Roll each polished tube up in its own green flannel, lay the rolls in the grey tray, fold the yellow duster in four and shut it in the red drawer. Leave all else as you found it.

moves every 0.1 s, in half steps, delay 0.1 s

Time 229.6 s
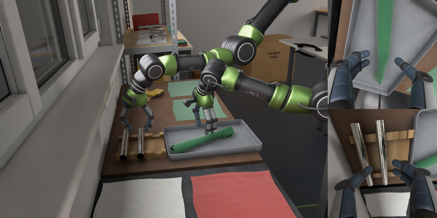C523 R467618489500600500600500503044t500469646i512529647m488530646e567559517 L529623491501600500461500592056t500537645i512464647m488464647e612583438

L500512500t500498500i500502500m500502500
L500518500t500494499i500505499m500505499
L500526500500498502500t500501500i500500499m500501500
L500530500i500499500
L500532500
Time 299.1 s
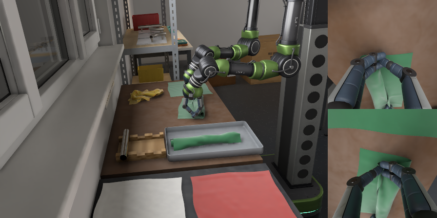C523 R531637607499600500598501517005t500488644i512511646m488510646e620586659 L526636550500600501405500530001t500510643i512491645m488491645e628586553

Ri500510502
Rt500497500i500503500m500504500
Rm500501500
Lm500499500
R500498502 L500498500
R498496504 L500496498
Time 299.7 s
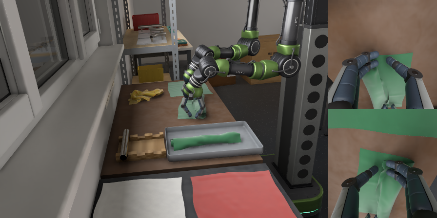C523 R531637607499600500598500517016t500483645i512516646m488516646e620586659 L526636550500600501405500530015t500517645i512484646m488485646e628586553

R496494504 L498494496
R496492506 L496492496
R494490506 L494490494
R492488508 L492488494
R492486510 L494486492
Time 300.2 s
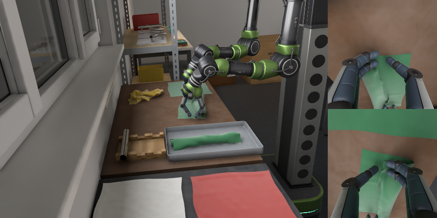C523 R530635608499600500598501517016t500483645i512516646m488516646e620586659 L525635549500600501405500530015t500517645i512484646m488484646e627586553

R494484514500502500500t500492500i500508500m500508500 L496482492t500508500i500492500m500492500
R495480516500504500500t500483500i500516500m500517500 L500478494t500517500i500484500m500484500
R497474520500506500500t500481500i500519500m500519500 L504474496t500524500i500477500m500476500
R501470524500510500500t500487500 L508470498t500527500i500473500m500473500
R503466526500512500500 L510468498t500527500i500472500m500472500
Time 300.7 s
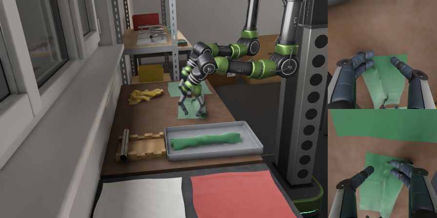C523 R529632611499600500599501515048t500467645i512531647m488532647e620586659 L524631548500600501405500530051t500535646i512467647m488467647e626586553

R503464528500514500500 L514464498t500527500i500471500m500472500
R503462530500514500500i500501500 L514464498t500527499i500476500m500476500
R503462530500514500500 L516462499t500519499i500485500m500485500
R503462530500512500500 L516464501i500489499m500489499
R503466526500512500500 L514466500
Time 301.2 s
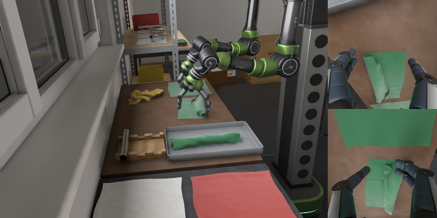C523 R529625616499600500600501506056t500463645i512536646m488536647e621586660 L527625547500600501405500530126t500573645i512431647m488431647e628586553

R503470522500510498500 L512472500
R503478516500508498500 L508478500
R504484512 L506484500
hold
R502494504500502500500
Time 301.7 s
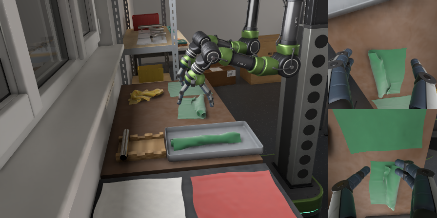C523 R529620620500600500600500501056t500463645i512536646m488536647e621586660 L528620547500600501405500530126t500575645i512426646m488426646e628586553

hold
hold
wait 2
L504498502498504502500
L504496504498510506500
L506492508496518510500
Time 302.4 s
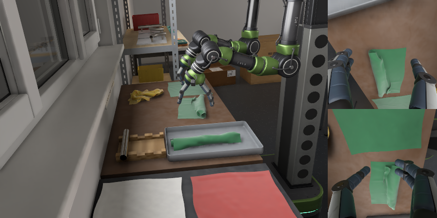C523 R529620620500600500600500500056t500463645i512536646m488536647e620586660 L528620547500600500405500531126t500575645i512426646m488426646e628586553

L508488512496524512500
L509484516493532516500
L511484518491538520500
L511482520491542522500
L511482522491544522500
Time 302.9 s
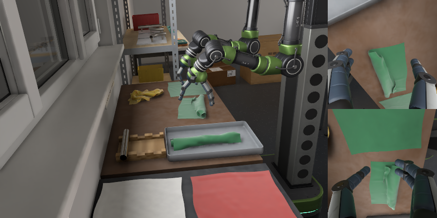C523 R529620620500600500600500500056t500463645i512536646m488536647e620586660 L529618550490599497413493549126t500575645i512426646m488426646e634586554

L511482522491546522500
L511482520491546522500
L511482520491546522500
L511484520491544522500
L511486522489542524500
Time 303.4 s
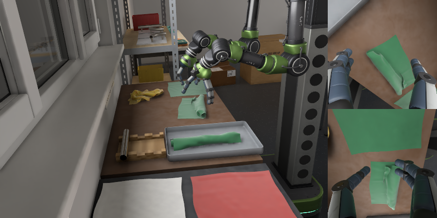C523 R529620620500600500600500500056t500463645i512536646m488536647e620586660 L531614554475597496433485573126t500575645i512426646m488426646e640586555

L513490524487540526500
L513494528485536528500
L513500530481532531500
L511504532479530533500
L511508534477528535500
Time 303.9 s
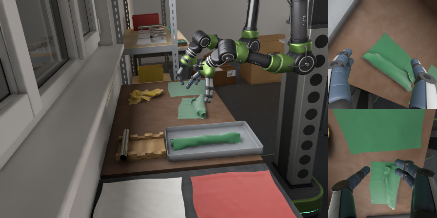C523 R529620620500600500600500500056t500463645i512536646m488536647e620586660 L533613559457590495457484589126t500575645i512426646m488426646e649585555

L511510534477526535500
L511512534477526537500
L511512534477526537500
L511512532477526537500
L511510534477526537500
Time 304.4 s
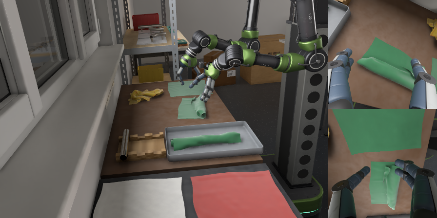C523 R529620620500600500600500500056t500463645i512536646m488536647e620586660 L534615565436576492477491597126t500575645i512426646m488426646e661582554

L511512534477526537500
L511512534479526537500
L511516532479526537500
L511520532483526539500
L509528532487526542500
